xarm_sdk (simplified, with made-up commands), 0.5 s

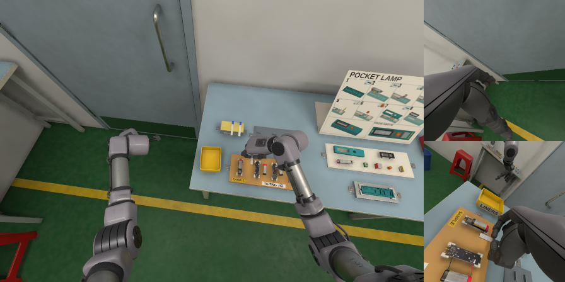R 433 -260 877, 1 -1 -100, 57 82 0, 0, tips 16 35 108, 21 54 109, 5 45 64, -12 42 58, -28 39 52. L 663 219 833, 3 20 -98, -93 -34 -10, 96, tips 15 12 123, 26 -105 124, 5 -106 125, -16 -106 122, -40 -102 103. Base. Camera 218 -17 1644, 40 -12 -91, -29 -96 0
right.set_servo_cartesian([433.1, -259.9, 876.5, -180.0, 0.5, 145.5])
right.set_gripper_position(0)
right.move_thumb(15.6, 34.8, 108.3)
right.move_index(21.4, 53.5, 109.5)
right.move_middle(5.0, 44.7, 64.1)
right.move_ring(-11.7, 42.2, 57.6)
right.move_little(-27.5, 39.3, 52.0)
left.set_servo_cartesian([662.9, 218.8, 833.4, -174.4, 10.1, -68.9])
left.set_gripper_position(850)
left.move_thumb(15.0, 12.0, 123.1)
left.move_index(25.9, -105.4, 124.4)
left.move_middle(5.0, -106.2, 125.3)
left.move_ring(-16.1, -106.3, 121.7)
left.move_little(-39.7, -102.0, 103.2)
base.move(0.0, 0.0, 0.0)

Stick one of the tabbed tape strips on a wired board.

right.set_servo_cartesian([389.0, -275.2, 847.9, -180.4, 0.4, 145.5])
right.move_thumb(15.9, 38.6, 106.8)
right.move_index(21.4, 49.3, 107.1)
right.move_middle(5.0, 44.8, 64.0)
right.move_ring(-11.6, 42.2, 57.7)
right.move_little(-27.3, 39.3, 51.9)
left.set_servo_cartesian([663.1, 218.8, 833.5, -174.3, 10.1, -68.9])
base.move(0.1, 0.1, 0.0)
